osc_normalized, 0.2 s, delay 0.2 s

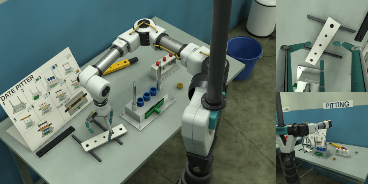R 461 2 51, 0 0 -100, 82 -58 0, 90, tips 0 -51 199, 44 26 200, -44 26 199. Base. Camera -115 945 1503, 27 -62 -74, -92 -39 0

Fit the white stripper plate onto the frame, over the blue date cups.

[0.000, 0.000, 0.000, 0.000, 0.000, 0.000, -0.03, 0.000, 0.000, 0.000, 0.000, 0.000, 0.000, 0.000, 0.000, 0.000, 0.000, 0.000, 0.000]
